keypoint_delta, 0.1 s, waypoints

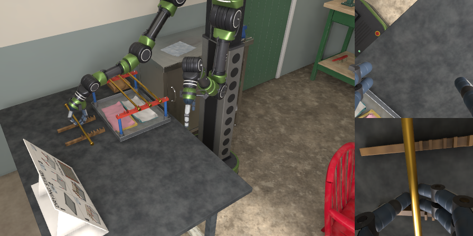R -538 1049 1341, -14 99 -10, 82 17 55, 6, tips 0 -11 145, 12 12 146, -12 12 147. L 51 870 1162, 0 100 0, -18 0 -98, 113, tips 0 66 146, 12 -64 146, -12 -64 147. Base. Camera 1918, 0 61 80, 100 0 0

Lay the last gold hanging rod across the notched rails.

R510450500505501503495499497t500515493i500487495m500486494 L501499500498501500498501499t500499500i500500501m500500500 B500500500
